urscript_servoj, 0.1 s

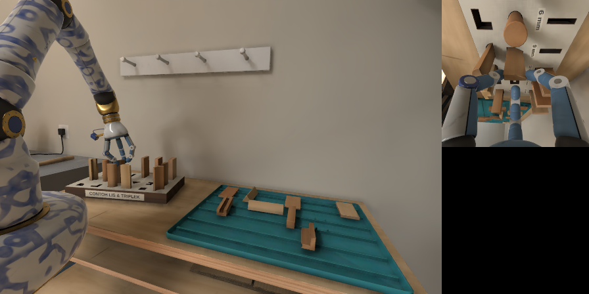R joints -28 31 -3 100 -17 52 51, 506 137 126, 7 -25 -97, 96 -25 13, 32, tips 0 -28 146, 23 14 146, -14 8 144. Torso joints 587. Base. Camera -141 -502 314, 93 35 -15, 35 -94 3
servoj([-0.4803, 0.5460, -0.0578, 1.7496, -0.2916, 0.9080, 0.8865])
rq_move(198)
set_thumb([0.000, -0.028, 0.146])
set_index([0.023, 0.014, 0.146])
set_middle([-0.014, 0.008, 0.144])
set_torso([0.587])
set_base([0.000, 0.000, 0.0000])

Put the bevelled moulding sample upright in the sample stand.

servoj([-0.4806, 0.5522, -0.0584, 1.7511, -0.2925, 0.9003, 0.8883])
rq_move(225)
set_thumb([0.000, -0.022, 0.144])
set_index([0.019, 0.005, 0.144])
